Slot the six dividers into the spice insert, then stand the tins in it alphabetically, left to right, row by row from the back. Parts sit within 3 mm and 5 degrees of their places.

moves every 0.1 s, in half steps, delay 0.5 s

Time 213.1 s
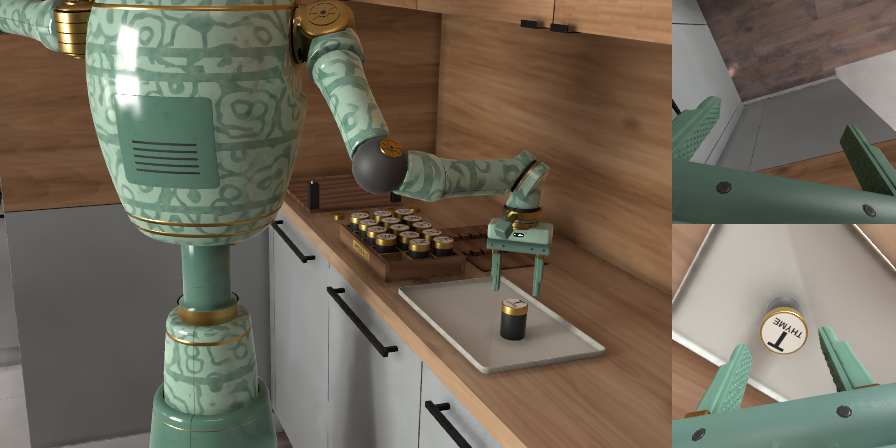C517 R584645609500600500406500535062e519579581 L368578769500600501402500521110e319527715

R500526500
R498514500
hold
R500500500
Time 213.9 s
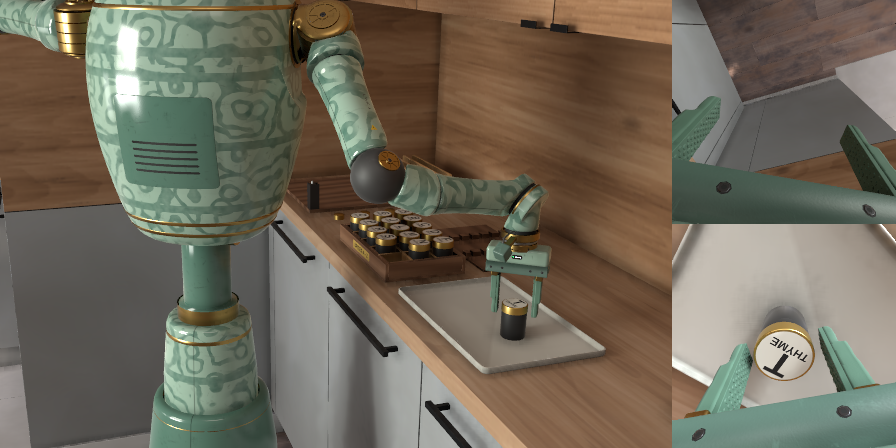C517 R584656609500600500406500535062e518584586 L368578769500600501402500521110e319527715

hold
R500498498500500500493
hold
hold
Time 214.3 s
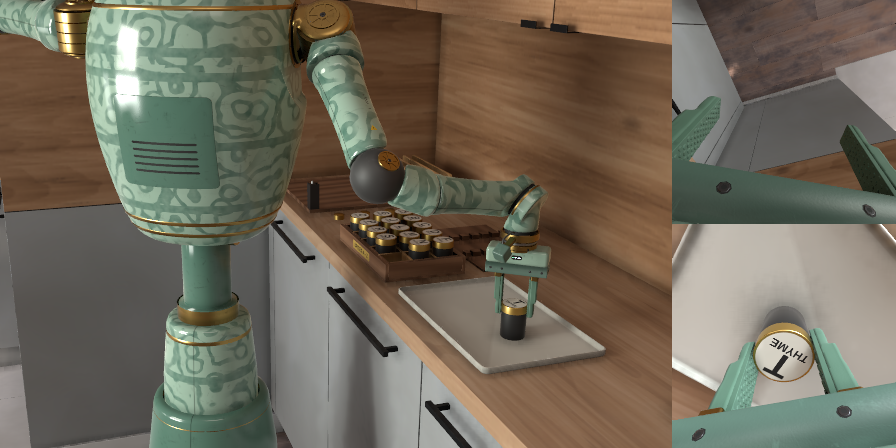C517 R584656609500600500406500535047e518584586 L368578769500600501402500521110e319527715

R500500500500500500504
R500496502
R500476502
R500454500
R500434500
R498422504e502468474
R488424521500502500500e495486488
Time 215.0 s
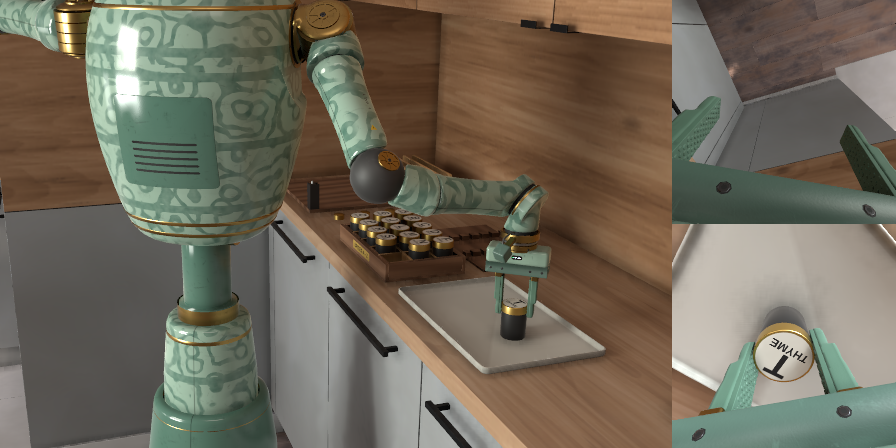C517 R584656609500600500406500535047e518584586 L368578769500600501402500521110e319527715

R477438540e494496494
R463462565500502500500e498498496
R449484584500504502500e502502502
R445496592502504502500
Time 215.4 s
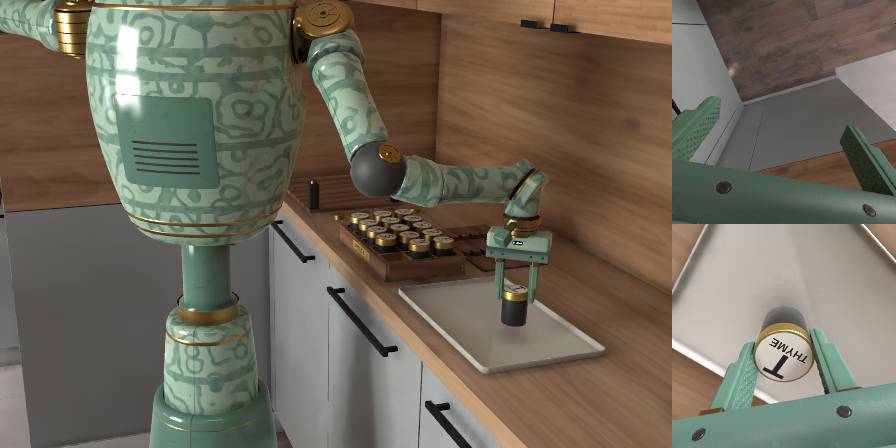C517 R584647609500600499406500535047e519580582 L368578769500600501402500521110e319527715

R445502592502504500500
R447504592502504500500
R446504594502504502500e526518524
R444504594e532522533
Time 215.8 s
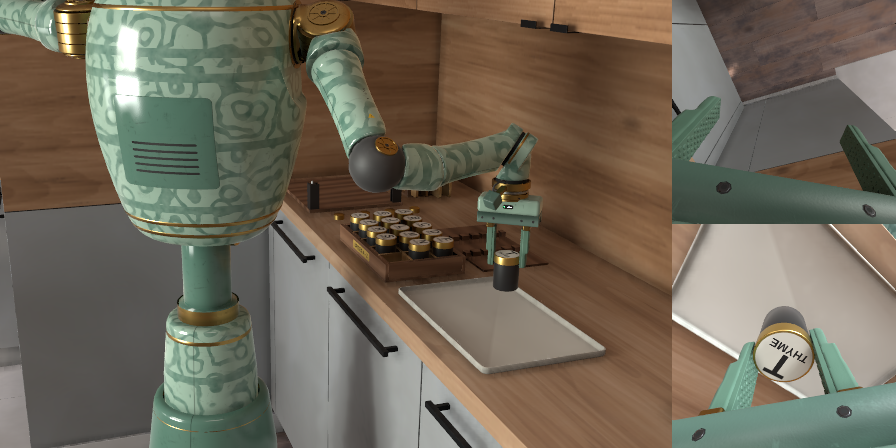C517 R579633617501600499407501536047e518577580 L368579769500600501402500521110e319527715

R444502594502504500500e537520537
R447502592502504500500
R446502594502504500500
R444502594
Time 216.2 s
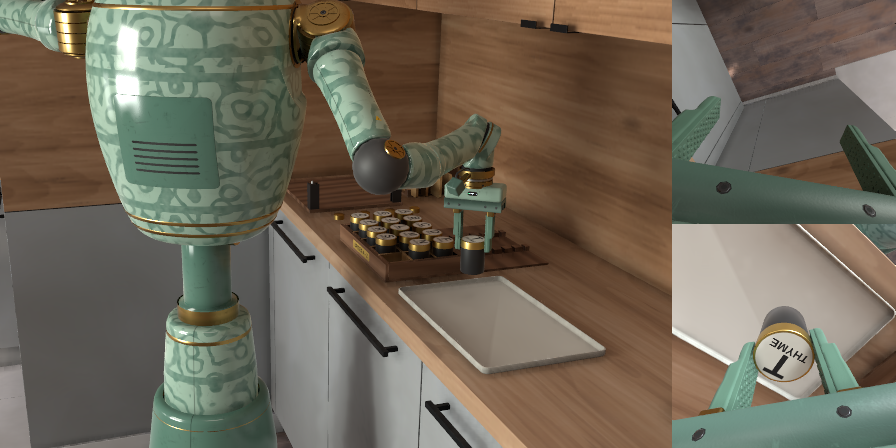C517 R566633637501600499408501539047e520579582 L368578769500600501402500521110e319527715

R445504592500504502500
R447502592502504502500
R449502588502504500500
R458500571
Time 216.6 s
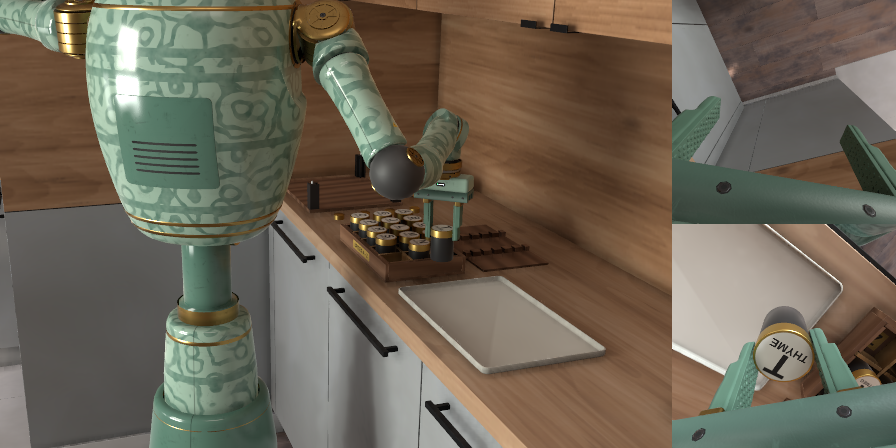C517 R554634657501600499409501542047e528584590 L368578769500600501402500521110e319527715

R470500552e506520555
R486500527
R495498508
hold
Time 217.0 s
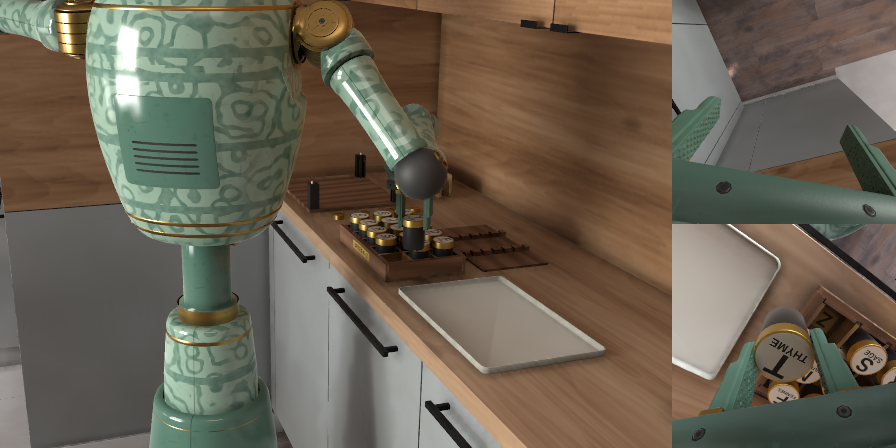C517 R541635678501600499410501544047e539588606 L368578769500600501402500521110e319527715

hold
R500520500
R500540500
R500552498
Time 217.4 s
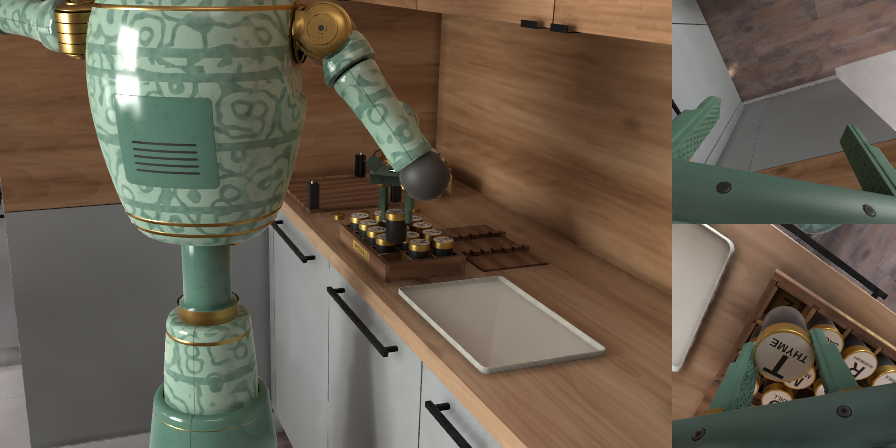C517 R534635689501600499411501545047e542592618 L368579770500600501402500521110e319527715

R500560498e462522495
R500558498e466518495
R500550498e476512496
R500534498
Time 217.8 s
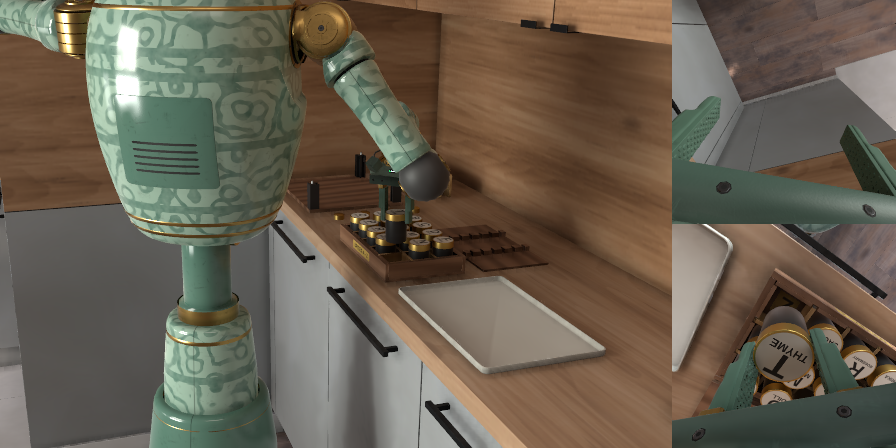C517 R534637689500600500411500545047e540593618 L368578769500600501402500521110e319527715

R500518498
R500508500
hold
hold
